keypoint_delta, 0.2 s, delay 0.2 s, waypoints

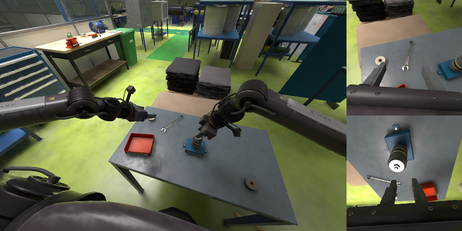R 124 450 326, -31 92 24, -42 10 -90, 32. L -129 407 421, 44 66 61, 80 3 -60, 76. Base. Camera 648, 0 72 70, 100 0 0

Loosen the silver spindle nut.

R492502513525512485517507489 L537525498495502505492500501 B499499500
